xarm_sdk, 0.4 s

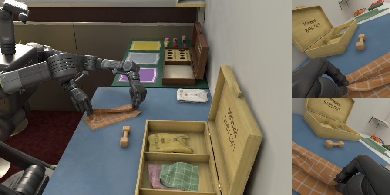R 410 -24 840, 34 -10 -93, 57 -77 29, 0, tips 15 40 125, 25 48 125, 6 46 125, -10 43 56, -22 42 51. L 620 71 831, -5 -37 -93, -53 80 -29, 0, tips 13 -39 125, 24 -49 125, 7 -51 126, -10 -43 56, -22 -42 51. Base. Camera 796 -1199 1561, -8 88 -47, 100 8 -1
right.set_servo_cartesian([410.2, -24.4, 840.0, 162.7, -11.8, 40.4])
right.set_gripper_position(0)
right.move_thumb(14.7, 40.3, 124.6)
right.move_index(24.6, 47.6, 124.9)
right.move_middle(5.8, 46.3, 125.0)
right.move_ring(-9.7, 42.8, 55.9)
right.move_little(-21.8, 41.7, 50.6)
left.set_servo_cartesian([619.9, 71.4, 830.8, -162.9, -13.6, -150.8])
left.set_gripper_position(0)
left.move_thumb(13.2, -38.7, 124.9)
left.move_index(24.1, -49.2, 125.2)
left.move_middle(7.0, -51.3, 125.7)
left.move_ring(-9.8, -43.0, 55.8)
left.move_little(-21.8, -41.5, 50.7)
base.move(0.0, 0.0, 0.0)

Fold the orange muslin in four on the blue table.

right.set_servo_cartesian([406.4, -20.7, 832.1, 162.5, -12.1, 40.4])
right.set_gripper_position(4)
right.move_thumb(19.5, 74.0, 107.2)
right.move_index(17.7, 31.6, 116.8)
right.move_middle(3.8, 31.9, 115.1)
right.move_ring(-9.8, 43.0, 55.8)
right.move_little(-21.1, 40.8, 51.3)
left.set_servo_cartesian([617.4, 75.1, 826.8, -162.7, -13.6, -151.2])
left.move_thumb(17.0, -56.4, 118.9)
left.move_index(21.2, -41.5, 122.0)
left.move_middle(5.7, -42.9, 121.4)
left.move_ring(-9.9, -43.3, 55.7)
left.move_little(-21.4, -41.5, 50.7)
base.move(-0.1, 0.1, 0.0)
